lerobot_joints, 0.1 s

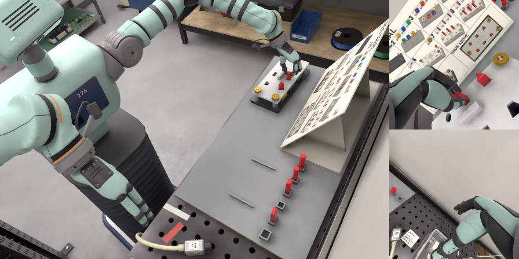R joints 131 60 -90 94 -113 93 -146, 525 -110 402, 0 0 -100, 100 0 0, 81, tips 13 -10 103, 18 89 104, 3 89 105. L joints 13 102 -31 80 129 -36 -11, 447 616 96, 2 0 -100, -100 -3 -2, 10, tips 13 -28 105, 18 -50 105, 3 -51 106. Torso joints 255. Base. Camera 823 -149 866, -51 38 -78, 75 64 -18
{"right_j1.pos": 130.6, "right_j2.pos": 59.9, "right_j3.pos": -89.8, "right_j4.pos": 94.1, "right_j5.pos": -113.5, "right_j6.pos": 93.4, "right_j7.pos": -145.5, "right_grip.pos": 100, "right_thumb_x.pos": 12.6, "right_thumb_y.pos": -10.3, "right_thumb_z.pos": 103.3, "right_index_x.pos": 17.8, "right_index_y.pos": 89.0, "right_index_z.pos": 104.3, "right_middle_x.pos": 3.4, "right_middle_y.pos": 89.5, "right_middle_z.pos": 105.3, "left_j1.pos": 13.1, "left_j2.pos": 101.9, "left_j3.pos": -30.9, "left_j4.pos": 80.2, "left_j5.pos": 129.5, "left_j6.pos": -36.4, "left_j7.pos": -11.1, "left_grip.pos": 12, "left_thumb_x.pos": 13.4, "left_thumb_y.pos": -28.4, "left_thumb_z.pos": 104.8, "left_index_x.pos": 18.1, "left_index_y.pos": -50.5, "left_index_z.pos": 105.5, "left_middle_x.pos": 3.3, "left_middle_y.pos": -50.5, "left_middle_z.pos": 105.6, "t1.pos": 254.7, "forward.pos": 0.0, "left.pos": 0.0, "turn_left.pos": 0.0}

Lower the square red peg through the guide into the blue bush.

{"right_j1.pos": 130.6, "right_j2.pos": 59.9, "right_j3.pos": -89.8, "right_j4.pos": 94.1, "right_j5.pos": -113.5, "right_j6.pos": 93.4, "right_j7.pos": -145.5, "right_grip.pos": 100, "right_thumb_x.pos": 12.6, "right_thumb_y.pos": -10.2, "right_thumb_z.pos": 103.3, "right_index_x.pos": 17.8, "right_index_y.pos": 89.0, "right_index_z.pos": 104.3, "right_middle_x.pos": 3.4, "right_middle_y.pos": 89.4, "right_middle_z.pos": 105.3, "left_j1.pos": 13.0, "left_j2.pos": 101.5, "left_j3.pos": -31.1, "left_j4.pos": 80.3, "left_j5.pos": 128.9, "left_j6.pos": -35.9, "left_j7.pos": -11.1, "left_grip.pos": 0, "left_thumb_x.pos": 13.0, "left_thumb_y.pos": -33.9, "left_thumb_z.pos": 103.1, "left_index_x.pos": 17.8, "left_index_y.pos": -47.3, "left_index_z.pos": 104.5, "left_middle_x.pos": 3.5, "left_middle_y.pos": -48.4, "left_middle_z.pos": 104.8, "t1.pos": 254.7, "forward.pos": 0.0, "left.pos": 0.0, "turn_left.pos": 0.0}
